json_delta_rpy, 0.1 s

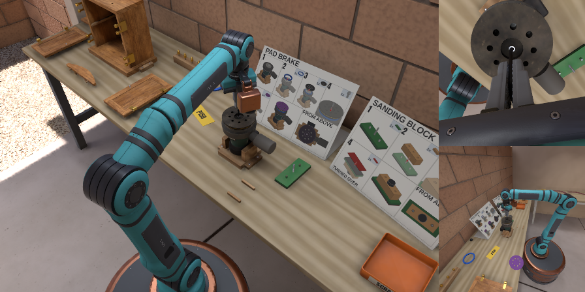R 499 30 253, 1 0 -100, 80 -60 0, 5. Base. Camera -327 -559 1084, 54 45 -71, 60 -80 -5

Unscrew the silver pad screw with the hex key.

{"arm": {"position": {"x": -0.6, "y": -0.5, "z": -2.7}, "grip": 0.00}}
